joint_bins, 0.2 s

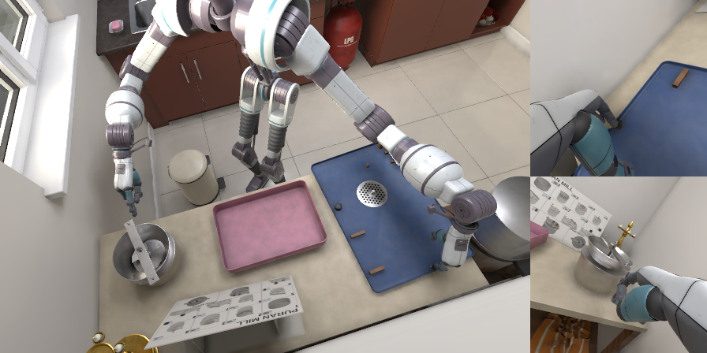R joints 40 44 -39 117 33 -52 20, 656 -118 102, 22 14 -97, 83 50 26, 0, tips 45 96 117, 40 136 150, 8 50 80. L joints 0 38 65 80 44 -84 -24, 234 921 48, -20 -12 -97, -83 -51 23, 49, tips 22 -10 153, 21 -105 155, 9 -54 93. Torso joints 514. Base. Camera 752 675 1113, -37 -35 -86, -56 83 -9

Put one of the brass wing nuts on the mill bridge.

128 128 128 128 128 128 128 0 128 128 128 128 128 128 128 128 128 128 128 127 127 128 129 128 105 128 128 128 128 128 128 128 128 128 128 128 128 128
